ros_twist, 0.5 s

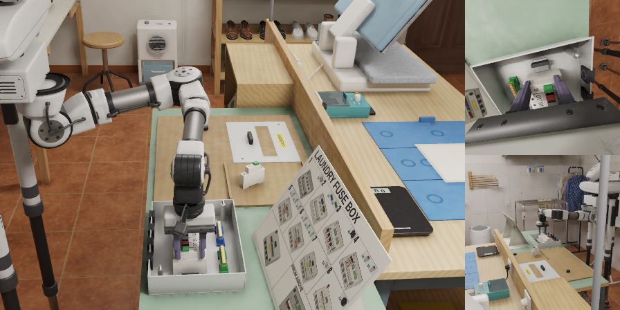R 583 -271 70, 1 -1 -100, -100 0 -1, 44. Base. Camera 555 -1221 881, 11 86 -50, 99 -10 4

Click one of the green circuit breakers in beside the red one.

twist: {linear: {x: 0.000, y: 0.000, z: 0.036}, angular: {x: 0.00, y: 0.00, z: 0.00}}
gripper: {position: 0.035}
cmd_vel: {linear: {x: 0.000, y: 0.000}, angular: {z: 0.000}}
